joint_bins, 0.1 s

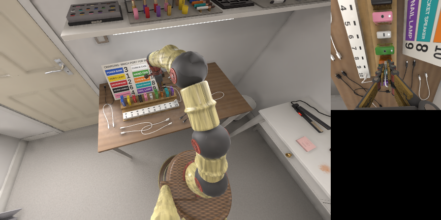R joints -23 32 14 78 -10 58 104, 665 231 129, 4 -15 -99, 97 26 0, 6. Torso joints 133. Base. Camera 46 195 828, 51 0 -86, 1 -100 0

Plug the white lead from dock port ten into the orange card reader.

128 128 128 128 128 127 128 0 128 128 128 128
